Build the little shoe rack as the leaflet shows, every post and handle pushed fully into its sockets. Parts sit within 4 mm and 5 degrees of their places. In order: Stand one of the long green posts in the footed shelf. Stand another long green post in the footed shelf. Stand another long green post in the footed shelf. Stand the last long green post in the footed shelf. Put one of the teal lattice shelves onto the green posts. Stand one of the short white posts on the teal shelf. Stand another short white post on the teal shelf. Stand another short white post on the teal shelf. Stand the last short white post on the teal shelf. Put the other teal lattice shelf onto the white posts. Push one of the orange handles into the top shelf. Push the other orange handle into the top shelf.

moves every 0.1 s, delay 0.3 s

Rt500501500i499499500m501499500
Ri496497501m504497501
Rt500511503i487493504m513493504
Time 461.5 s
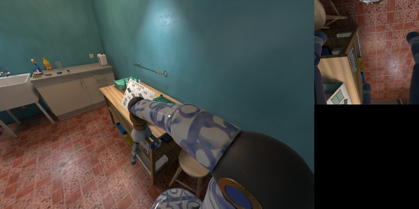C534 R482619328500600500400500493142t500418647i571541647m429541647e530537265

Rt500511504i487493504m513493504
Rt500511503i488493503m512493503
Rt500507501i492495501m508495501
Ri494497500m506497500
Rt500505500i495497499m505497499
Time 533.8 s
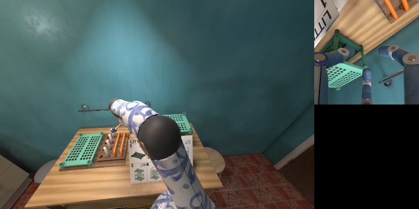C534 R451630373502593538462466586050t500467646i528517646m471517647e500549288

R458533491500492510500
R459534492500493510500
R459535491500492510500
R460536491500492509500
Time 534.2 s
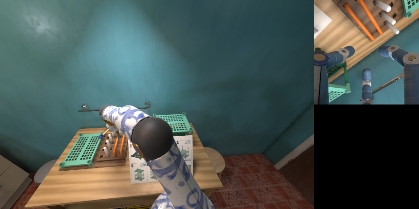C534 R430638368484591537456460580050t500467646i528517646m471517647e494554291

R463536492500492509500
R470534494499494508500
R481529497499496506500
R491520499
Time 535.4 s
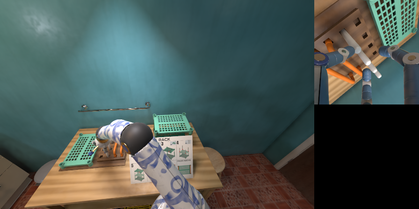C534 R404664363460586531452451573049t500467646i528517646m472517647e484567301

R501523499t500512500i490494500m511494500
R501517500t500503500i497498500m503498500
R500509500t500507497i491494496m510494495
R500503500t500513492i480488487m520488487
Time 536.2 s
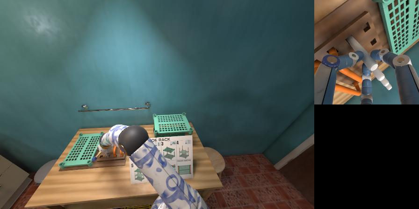C534 R405677362460586531452452573014t500486645i514507646m486507646e481572304

R500479500
R502469501
R505462503501501500500
R514458506500504500500
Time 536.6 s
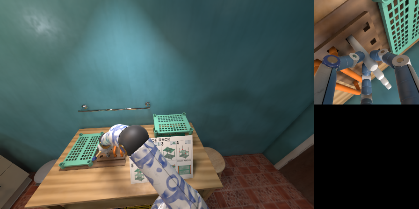C534 R405674362460586531452452573013t500487645i514507646m487507646e482570302

R523456510499508499500
R532459515499509499500
R537464517499509499500
R541467519499509499500i473487481m528486479
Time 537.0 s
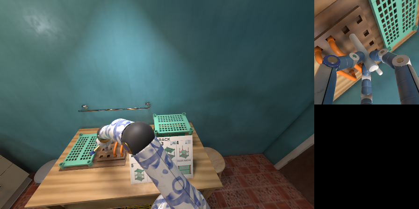C534 R409658364462586533455451575013t500487645i513507645m486507646e489561298

R543470520499509499500
R545473520499509499500
R546476521499509499500
R546480522500510499500
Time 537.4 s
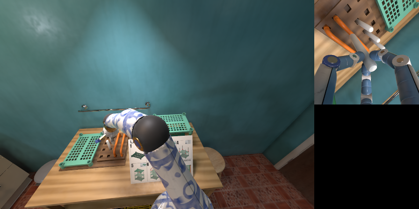C534 R425642372467587537465452581013t500487645i513507645m486507646e499553295

R548484522499510499500
R548486522499509499500
R549487523499509499500
R549488524500509499500
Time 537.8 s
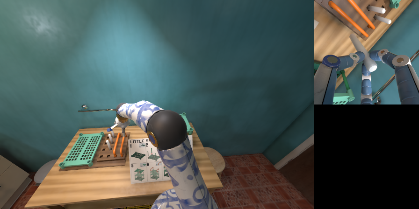C534 R446633381473587541477453585013t500487645i513507645m487507645e508548293

R549488523499510499500
R549488523499510500500
R549489523499509500500
R549490523500509499500
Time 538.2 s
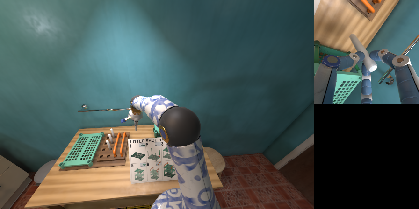C534 R467628390479588543488454588013t500487645i513507645m487507645e515546294

R549491523500510499500
R549493523499510499500e506503510
R550494523499509500500e506505513
R549496523499509500500
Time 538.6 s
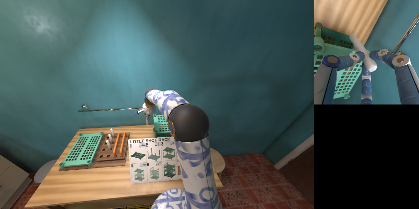C534 R488623400486589544500456590013t500487645i513507645m487507645e520547297

R551497523500509499500
R550498524500509499500
R550498524500510500500
R550497524500510500500
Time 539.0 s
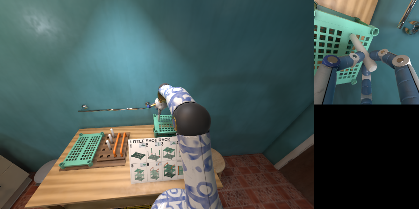C534 R510621410492589544513457589013t500487645i513507645m487507645e523550303

R550497523500509500500
R550497523500509500500
R550497524500509499500
R548498523500508499500
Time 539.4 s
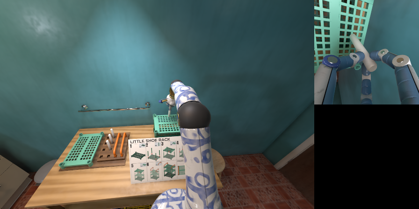C534 R532620420498590544525458587013t500487645i513507645m487507645e529555313

R545500521500508500500
R535503516500507500500
R523505512500505500500
R510504506
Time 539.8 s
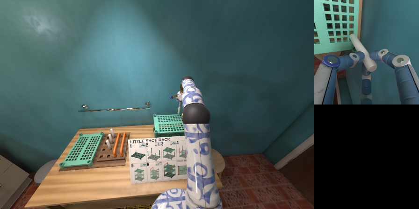C534 R553619429504590542536459584013t500487645i513507645m487507645e537566324

hold
R500499500
hold
hold
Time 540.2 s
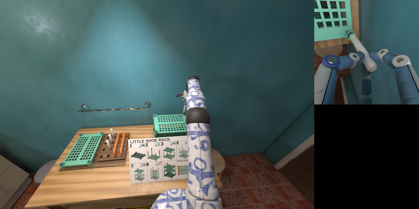C534 R562621433506591542541460582013t500487645i513507645m487507645e540572328

R500504500500500498500
R500508500500500496500
R499510500i472488481m529486479
R500510500
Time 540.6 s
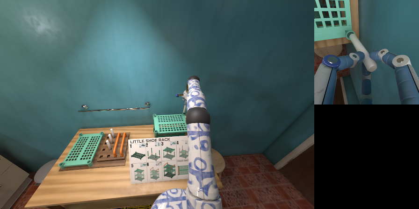C534 R562621434506591542541459582013t500487645i513507645m487507645e540572328

R500511500
R500512500
R500511500
R500510499
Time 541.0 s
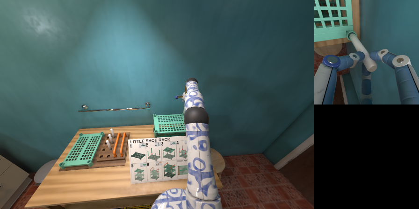C534 R562625434509590542540458582012t500487645i513508645m486507646e538571328

hold
hold
hold
Rt500514493i478490487m523489486
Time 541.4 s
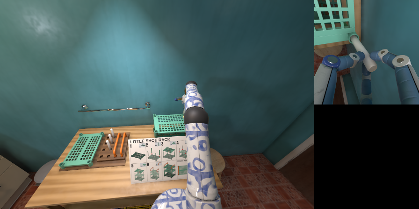C534 R562630434509590542539458582012t500488645i513508645m487508646e538571328

R500501500t500505497i492496496m508496496
Rt500499500i501500500m499500500
R501500500t500499500i501500500m499500500
R501500500t500498500i501501500m499500500
Rt500498500i501501500m499501500
Rt500493500i504503500m496503500
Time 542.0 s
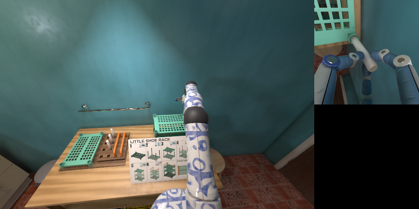C534 R562629434509590542539458582017t500486645i515509646m484509646e538571328

Rt500487501i510506500m490506500
Ri509504500m492505500
Ri506503501
Rt500497501
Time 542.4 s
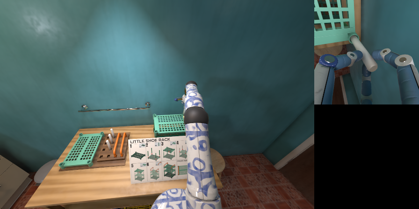C534 R562630434509590542540458582028t500479645i519512646m481511646e538571328

hold
R500498500t500497500i502501500m497501500
R500491500t500496500i504502500m496502500
R500481500t500496500
R496471498
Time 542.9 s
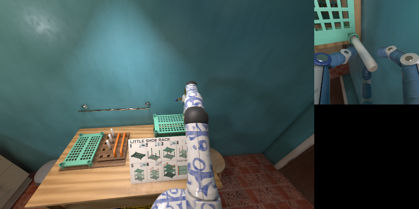C534 R562629434509590542540458582041t500471647i525515647m475514646e538571328

R491467496
R476476490500496500500
R461489484500491500500
R453502480500489500500
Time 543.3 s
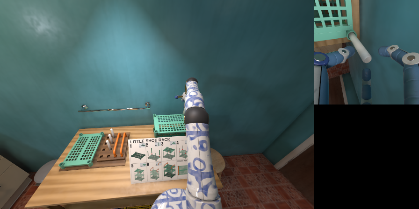C534 R561620433509590542540458582049t500467647i528516647m472516646e538570327

R452510479500490500500
R452514480499490500500
R451514480499490500500
R452514480500491501500
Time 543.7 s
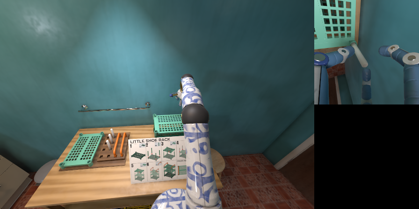C534 R544617427504590543529457586050t500467647i529517647m471516646e530559317

R452514479500491501500
R451514479499490500500
R451514480499490500500
R452514480500490501500
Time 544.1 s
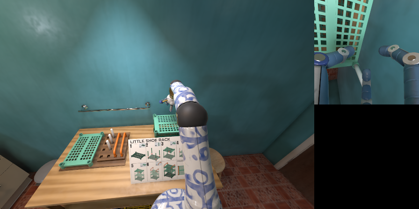C534 R523623418498590544517457589050t500467647i529517647m471516646e524553309

R452514480500490501500
R452514480499490500500
R451515480499490500500
R452514480500490500500
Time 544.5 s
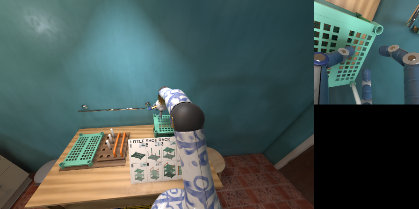C534 R502630409491590543504457590050t500467647i529517647m471516646e519551304

R452514479500490501500
R452514480500490501500
R452515480500490500500
R451514480500490500500
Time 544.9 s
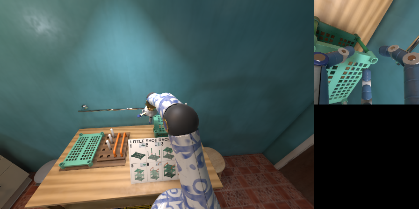C534 R481636401485590541490457590050t500467647i529517647m471516646e513551302

R451514480500490501500
R452514481500490501500
R452514480500490500500
R452515480500490500500
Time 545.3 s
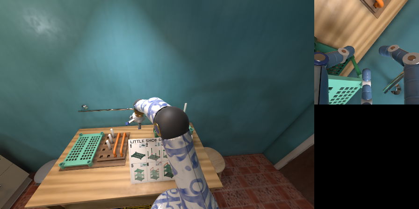C534 R459642392479590538477457587050t500467647i529517647m471516646e506553302

R453517481500490501500e478512500
R461525484500492501500e478515503
R471534488500494501500
R485534493
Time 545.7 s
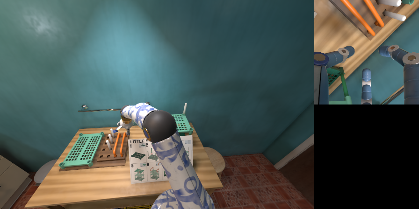C534 R438649384474590535464458583050t500467647i529517647m471516646e497558303

R495527498
R500515499
R501505500
hold
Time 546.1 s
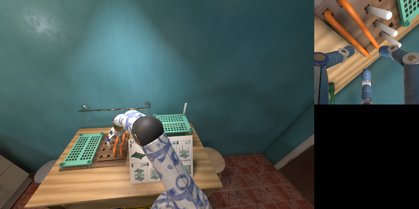C534 R428662380471590533459458581050t500467647i529517647m471516646e491565306

hold
hold
B500505500
B500515500
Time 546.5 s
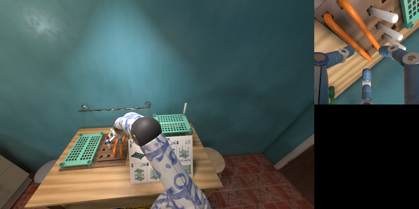C534 R428665380471590533459457581050t500467647i529517647m471516646e491565306

B500526500
B499533500
B499536500
B500536500
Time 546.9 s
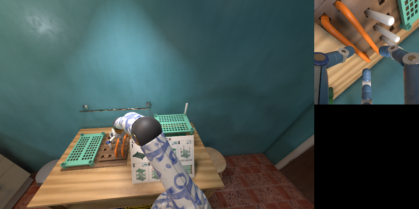C534 R428665380470590533459457581050t500467647i529517647m471516646e491565306

B500533500
B500525500
B500513500
hold
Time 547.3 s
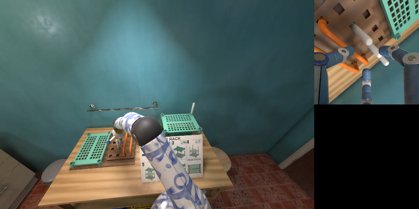C534 R428665380471590533459457581050t500467647i529517647m471516646e492565306

hold
hold
R500501500t500501500i499500500
R501507499t500506500i494497500m505497500
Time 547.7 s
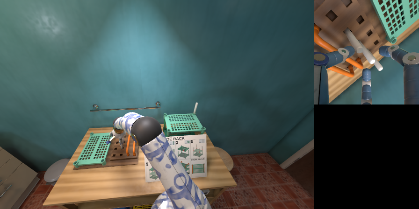C534 R428665380471590533459457581050t500467647i529517647m471516646e491565306

R500514498t500512500i490494500m510495500
R499521498t500512500i489494500m510494500
R500524499t500512500i489493500m510494500
R501522499t500511500i489493500m510494500
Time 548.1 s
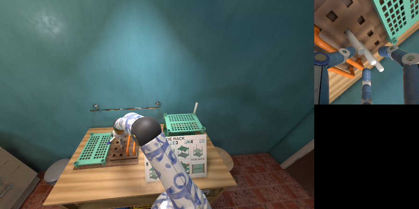C534 R428668379471590533459457581040t500473647i524514647m475514646e490566307

R501516499t500505500i495497500m509495500
R500509499t500503500i497498499m502499500
R500504500t500507496i487493492m512493493
Rt500516491i476487484m521488485
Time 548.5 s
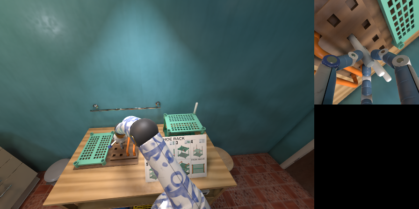C534 R428677379471590533459457581016t500486647i514508648m485509648e488570309

Rt500520487i471484478m527484479
Rt500521487i470485478m529484478
Ri470485478
R500494500m529484478
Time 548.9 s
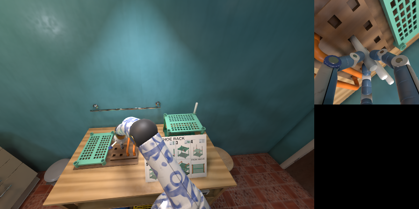C534 R428678379471590533459457581012t500488645i513506646m486508646e488571310

R500485500
R501475500
R502468501i470486478
R507462504500502500500
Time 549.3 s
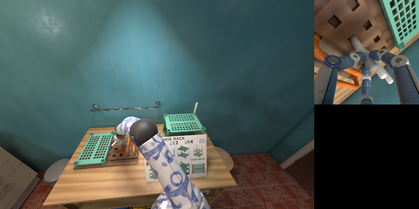C534 R428675379471590533459457581012t500488645i513506646m486508646e489569309

R514458508499505499500
R524459513499507499500
R532465519499509499500
R538472522499509499500
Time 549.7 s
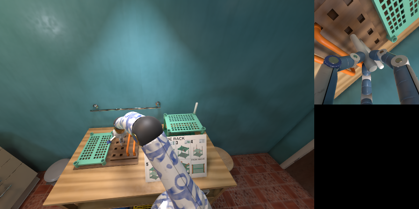C534 R431659381472590533462458582012t500488645i513506646m486508646e493562305

R541477524499508499500
R542480524499507500500
R542481525499508500500t500519489i469487478
R542481525499508499500
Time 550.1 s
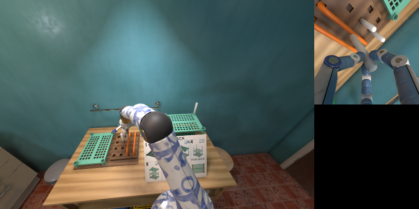C534 R447646390477591536472459587012t500488645i513506646m486508646e501557304

R542481525499508499500m530485477
R543481525499509499500
R543481525499509499500
R542481524499508499500
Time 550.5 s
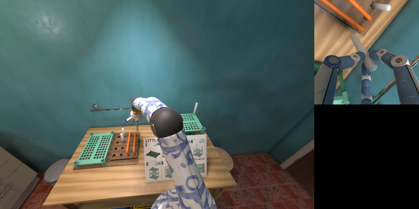C534 R467637402482591537483461590012t500488645i513507646m486508646e508556306

R542481525500508499500
R543481525500508500500
R542481525499509500500
R543482525499508500500i469488478
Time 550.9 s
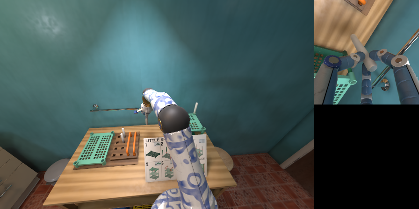C534 R484630411487592537493462592012t500488645i513507646m486508646e513557310

R543483525499507499500
R542484524500508499500
R541488524500509500500
R535495521500508500500
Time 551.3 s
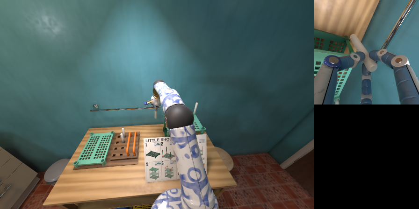C534 R503622421492593537504463593012t500489645i513507646m486508646e519561317

R525503515500505500500
R513506508500502499500
R505503503500501499500
R501500501
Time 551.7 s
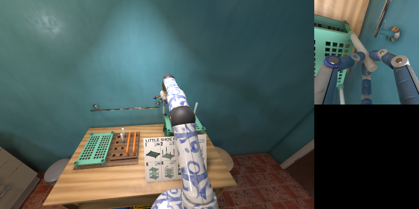C534 R517620430496593537514464592012t500489645i513507646m486508646e524569325

hold
Rt500518490i468489478
R500500500
hold
R500504500503500500500
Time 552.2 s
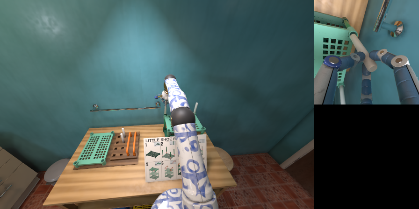C534 R519621431497593537515464592012t500489645i513507646m486508646e524570327

R501508499505500500500
R501509498m531485476
R501510499
R500512501
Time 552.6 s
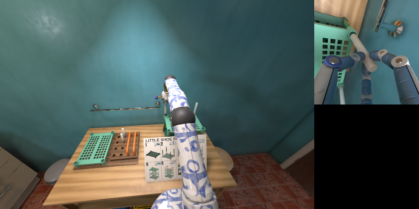C534 R519622431497592539515462591012t500489645i512507646m486508646e524567324

R500512500
R500511500
R500510500
R500507500
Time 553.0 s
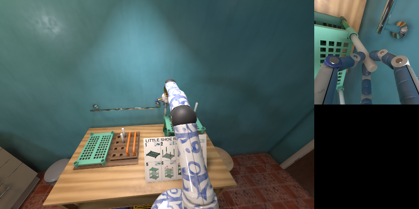C534 R519627431497591541514460591012t500489645i512507646m486508646e524567324

Rt500516490m532485476
R500503500500500500500
hold
hold
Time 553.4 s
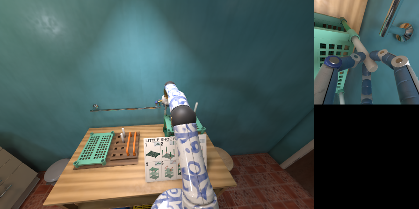C534 R519630431497591541514460590012t500489645i512508646m486509646e524567324

Rt500512494i476489485m525488483
R500502501t500504498i491497496m509496496
R500501501t500499500i500501500m500500501
Rt500499500i501501500m499500500
R501501500t500498500i501501500m499500500
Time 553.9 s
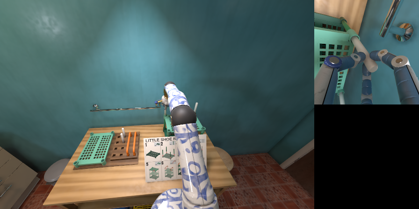C534 R519629431497591541514459590013t500489645i513508646m485509646e524566324

Rt500498500i501501499m499501499
Rt500493500i504502499m496503499
Rt500486501i511506499m490506499
Rt500487501i510505500
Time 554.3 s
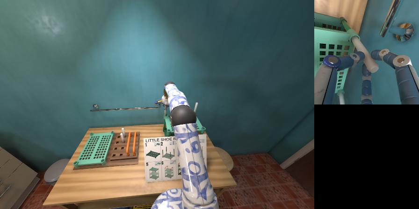C534 R519630431497591541514460590018t500487645i515510647m483510647e524567324

Rt500491501i507503501m495502501
R500498500
R500489500t500494500i504502500m497501500
R499479499t500495500m497502500
